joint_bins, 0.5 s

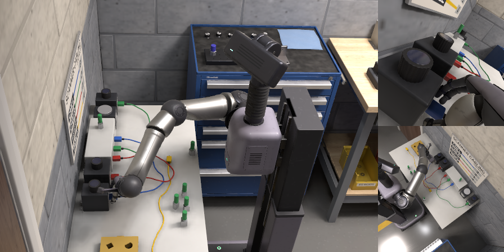R joints 109 -20 53 59 100 96 -13, 527 91 52, 34 -4 -94, -2 -100 4, 34, tips 12 16 104, 20 64 105, 5 63 105, -8 34 52. Torso joints 726. Base. Camera 393 1214 1311, -8 -76 -64, -100 6 5

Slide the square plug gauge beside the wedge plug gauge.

134 130 131 130 130 131 126 109 129 128 129 128 128 128 128 128 128 128 128 129 128 128 128 128
